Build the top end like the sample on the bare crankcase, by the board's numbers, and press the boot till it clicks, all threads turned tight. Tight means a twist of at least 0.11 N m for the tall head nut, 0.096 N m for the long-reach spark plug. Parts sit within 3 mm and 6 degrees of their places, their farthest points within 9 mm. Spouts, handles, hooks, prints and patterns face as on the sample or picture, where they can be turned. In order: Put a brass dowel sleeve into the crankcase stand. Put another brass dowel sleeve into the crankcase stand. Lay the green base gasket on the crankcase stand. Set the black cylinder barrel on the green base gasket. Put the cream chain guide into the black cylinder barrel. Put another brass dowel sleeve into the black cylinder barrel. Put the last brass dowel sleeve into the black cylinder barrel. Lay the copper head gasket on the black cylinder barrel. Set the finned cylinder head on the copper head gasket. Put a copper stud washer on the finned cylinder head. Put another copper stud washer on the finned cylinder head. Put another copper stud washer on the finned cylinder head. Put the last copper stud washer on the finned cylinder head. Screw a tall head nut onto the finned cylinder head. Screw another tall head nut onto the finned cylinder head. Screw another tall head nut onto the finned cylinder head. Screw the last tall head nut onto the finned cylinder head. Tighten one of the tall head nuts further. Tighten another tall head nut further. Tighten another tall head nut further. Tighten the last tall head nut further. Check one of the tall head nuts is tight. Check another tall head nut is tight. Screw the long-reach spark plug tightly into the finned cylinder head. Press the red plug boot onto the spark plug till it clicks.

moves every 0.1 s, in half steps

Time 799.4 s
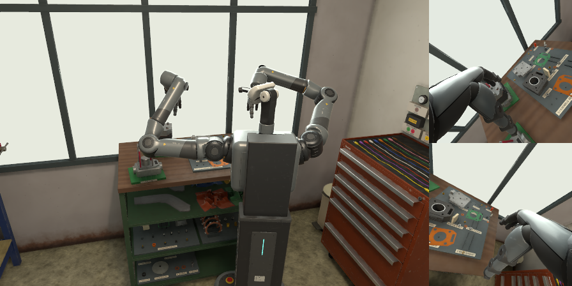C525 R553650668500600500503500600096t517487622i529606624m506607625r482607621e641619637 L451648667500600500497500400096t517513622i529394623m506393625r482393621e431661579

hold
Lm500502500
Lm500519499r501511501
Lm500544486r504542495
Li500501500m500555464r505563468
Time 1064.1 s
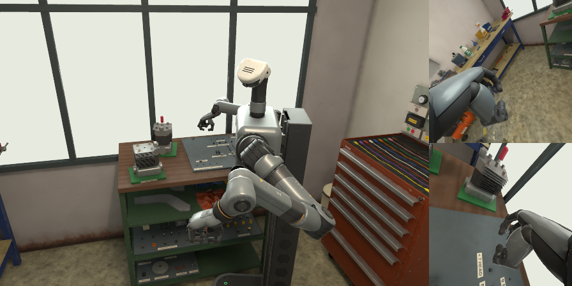C525 R492709738501600500408501539011t517527608i526565609m506544575r487540566e583659674 L496668435500600500597500475010t518472607i526435609m506456575r487460567e586667459

R581534589502530501500
R581534589503530499500e501504498
R580534589503530499500e492502504
R581536591502530501500e485504507
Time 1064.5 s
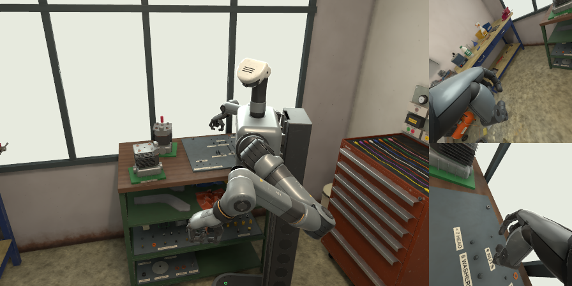C525 R510717758500600500419500559011t517527608i526565609m506544575r487540566e583661673 L496668435500600500597500475010t518472607i526435609m506456575r487460567e586667459

R580538589502528501500
R578540588502528501500
R571540582500524500500
R564538573501516498500
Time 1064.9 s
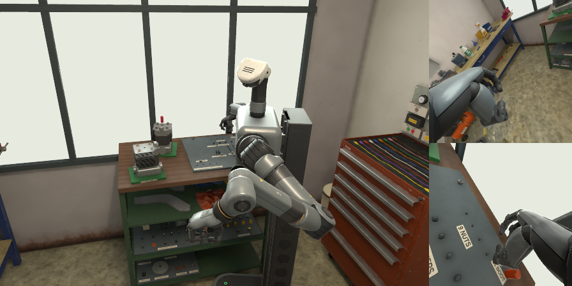C525 R526726776500600499432500573011t517527608i526565609m506544575r487540566e576662677 L496668435500600500597500475010t518472607i526435609m506456575r487460567e586667459

R545532554503510499500
R525524532
R512514515
R504506506
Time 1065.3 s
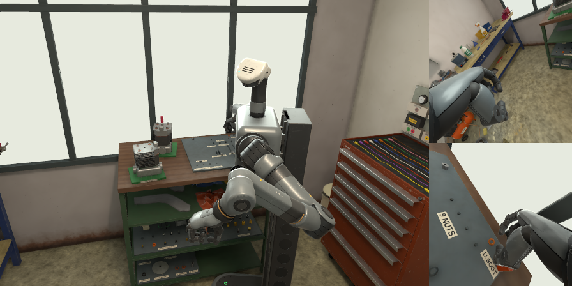C525 R532730782500600500434500575011t517527608i526565609m506544575r487540566e566663680 L496668435500600500597500475010t518472607i526435609m506456575r487460567e586667459

R501502503
hold
hold
hold
R494510498
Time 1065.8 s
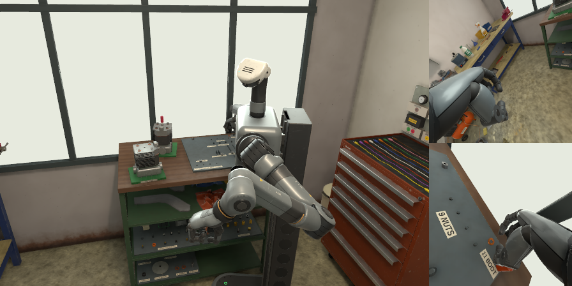C525 R532731783500600501434500575011t517527608i526565609m506544575r487540566e565663680 L496668435500600500597500475010t518472607i526435609m506456575r487460567e586667459

R491522497500502500500
R491526497
R494524498
R498520499
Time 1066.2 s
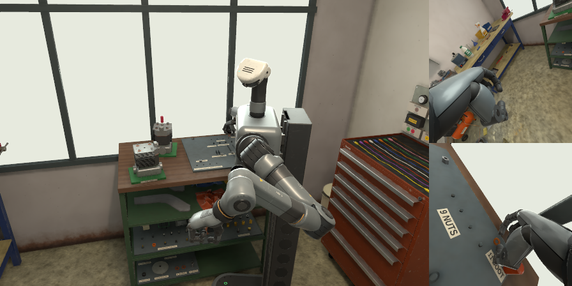C525 R530736782500600501435500576011t517527608i526565609m506544575r487540566e563665680 L496668435500600500597500475010t518472607i526435609m506456575r487460567e586667459

R500514500
hold
R500504500
R500504500
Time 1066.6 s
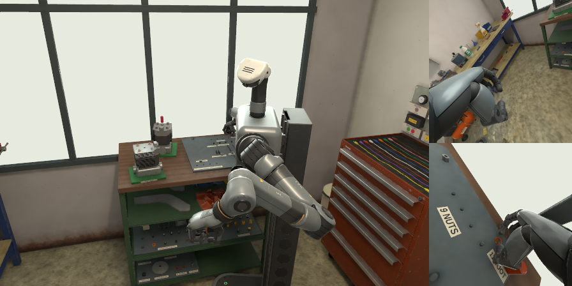C525 R530737782500600501435499576010t517527607i526565609m506544575r487540566e561665681 L496668435500600500597500475010t518472607i526435609m506456575r487460567e586667459

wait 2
R501506498498500499500t500505500i500496500
R501508498
Ri500496500
Ri500496501
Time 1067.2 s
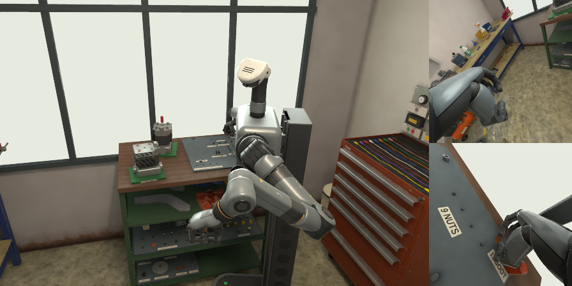C525 R530737782500600500435500576004t517532607i525561608m506544575r487540566e560665681 L496668435500600500597500475010t518472607i526435609m506456575r487460567e586667459

Ri500496501
Rt500496501i500501501
R503508499498500499500t500499499i500499499m500500499
Rt501501499i500498499m500500497r500500497
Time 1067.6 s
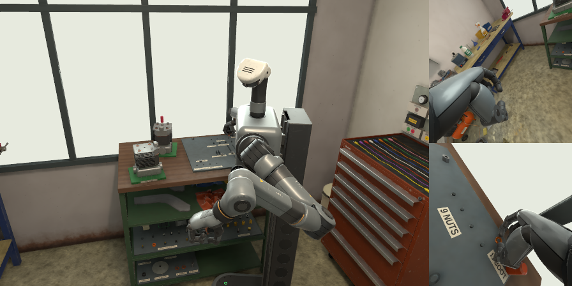C525 R530737782500600500435500576004t517531607i525560609m506544575r487540566e560665681 L496668435500600500597500475010t518472607i526435609m506456575r487460567e587667459

R501508498t501503499i500496499
Rm500500497r500500497
R501506498t500503500m500500497r500500497
R503502499m500500497r500500497
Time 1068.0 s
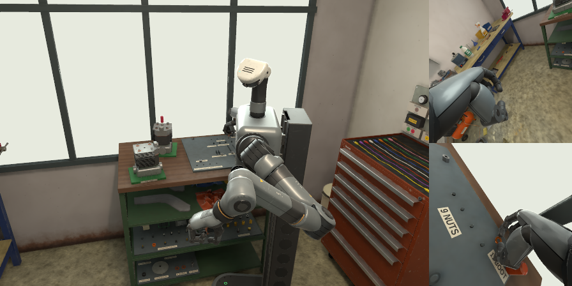C525 R530737782500600500435500576003t517531607i525559608m506544571r487540563e560665681 L496668435500600500597500475010t518472607i526435609m506456575r487460567e587667459

R503498499m500500497r500500497
R501492498i500496499m500500497r500500497
R494480492
R483470482500498500500t501504498m500500497r500501499
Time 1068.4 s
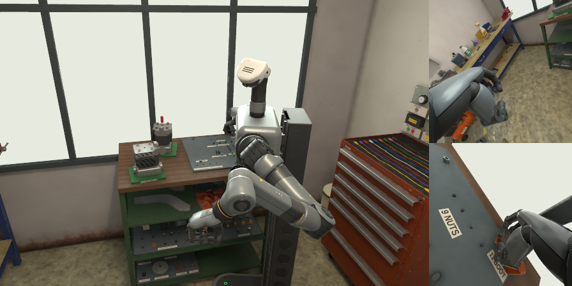C525 R530736782500600499435501576003t517531608i525558609m506544567r487540559e564665680 L496668435500600500597500475010t518472607i526435609m506456575r487460567e586667459

R464460458500494500500
R445452432499490502500
R434450414499484502500
R427450410500480500500e556486477
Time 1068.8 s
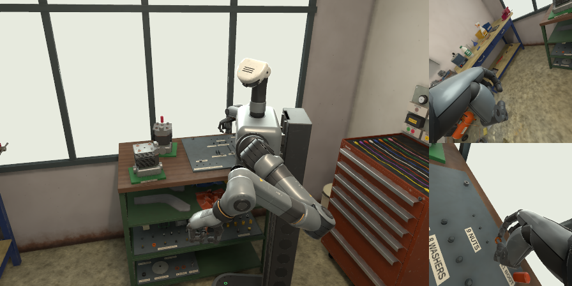C525 R521727771500600499431500572003t517531607i525558609m506544565r487541559e579664674 L496668435500600500597500475010t518472607i526435609m506456575r487460567e586667459

R424454408500480500500e542484483
R422456408497480501500
R422458408497478501500
R422458406499478502500
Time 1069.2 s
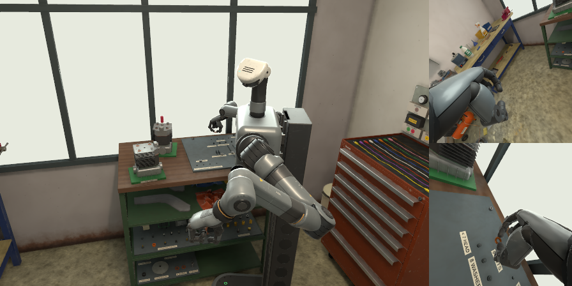C525 R503716748500600500419500559003t517531607i525558609m506544565r487541559e586661671 L496668435500600500597500475010t518472607i526435609m506456575r487460567e587667459

R421458405499478502500
R422460406498478499500
R422462408498478499500
R422462408498478499500e486488516
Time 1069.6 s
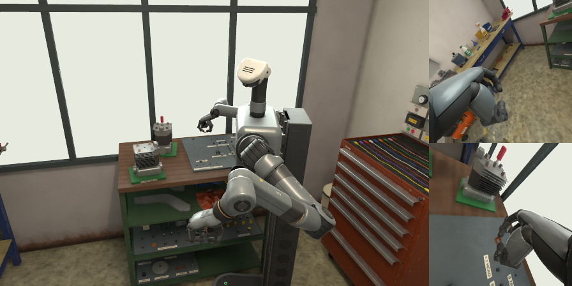C525 R486707728500600500411500545003t517531607i525558609m506544565r487541559e586660672 L496668435500600500597500475010t518472607i526435609m506456575r487460567e587667459

R422462406498480499500e480484521
R423462404499480502500
R422462406499478502500
R422462406497478501500
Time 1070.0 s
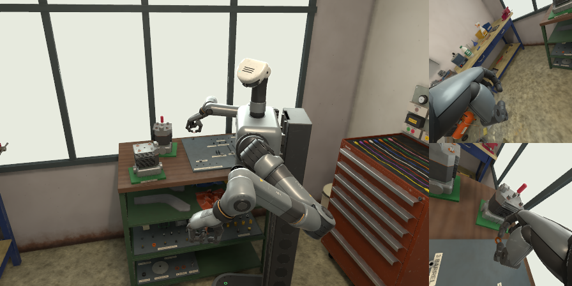C525 R472700709500600500406500533003t517531607i525558609m506544565r487541559e580657677 L496668435500600500597500475010t518472607i526435609m506456575r487460567e586667459

R422464406498480499500
R421466405500480500500
R421466403499478502500t501504499i500495498r500501499e434470532
R423468404497478501500
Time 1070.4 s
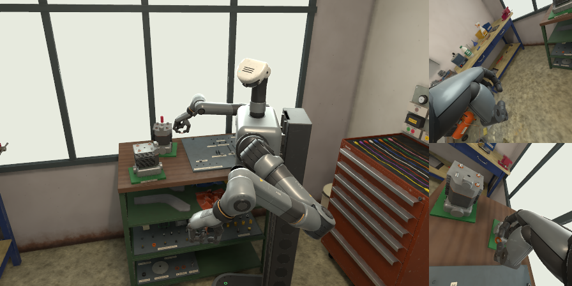C525 R453691686500600500401500515003t517531607i525558609m506544565r487542559e567653684 L496668435500600500597500475010t518472607i526435609m506456575r487460567e586667459

R423470404497480501500
R421472405499480502500
R422478406499480502500
R426482409499480502500
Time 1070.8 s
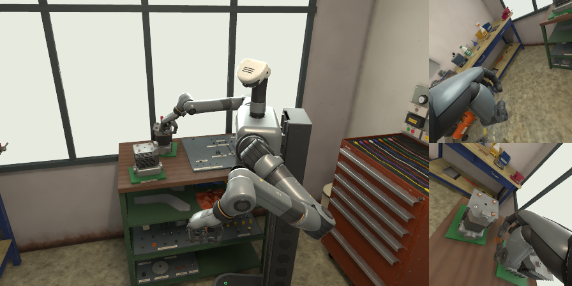C525 R437685665501600500400501500003t517531608i525557609m506544565r487542558e548643688 L496668435500600500597500475010t518472607i526435609m506456575r487460567e586667459

R427488411497482501500e406502497
R425496411497482501500e401538487
R432514420497486501500
R448536436499490502500
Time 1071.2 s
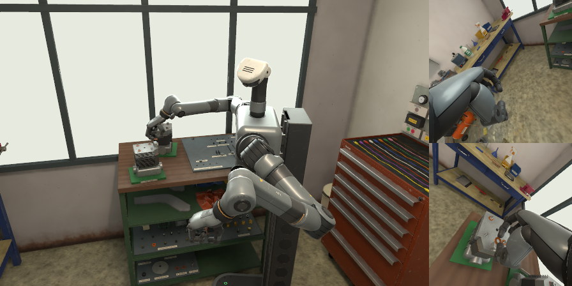C525 R422685647501600500401501488003t517531608i525557609m506544565r487542558e528648686 L496668435500600500597500475010t518472607i526435609m506456575r487460567e587667460

R469540460499494502500
R489534483
R499522497
R502510501
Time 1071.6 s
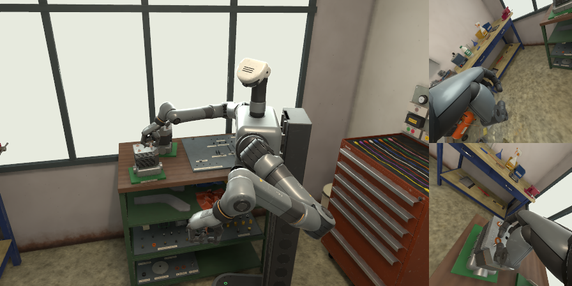C525 R417691642501600500401501485003t517531608i525557609m506544565r487542558e523653684 L496668435500600500597500475010t518472607i526435609m506456575r487460567e587667459

R500504500
R500502500
hold
hold
